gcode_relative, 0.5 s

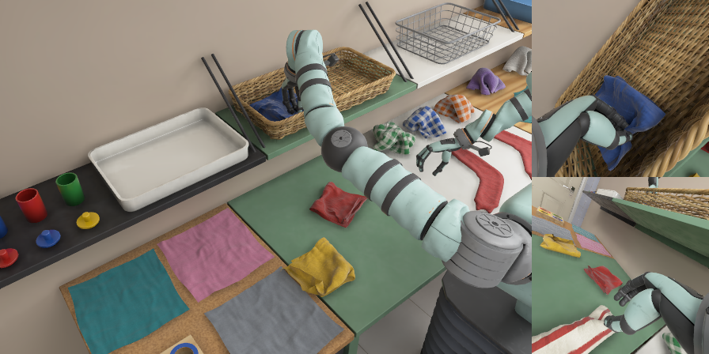R 464 -194 130, 1 35 -94, 75 62 24, 28, tips 13 19 105, 18 59 105, 3 60 106. L 669 145 370, -28 0 -96, -96 1 28, 0, tips 13 -32 104, 17 -44 104, 4 -43 104. Base. Camera -146 796 1028, 64 -42 -65, -58 -81 -4

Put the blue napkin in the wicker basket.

T1 G91 G1 X0.0 Y0.0 Z0.0 A0.0 B0.0 C0.0 S28.0
T2 G91 G1 X-0.4 Y0.0 Z-1.8 A0.0 B0.8 C0.0 S0.0
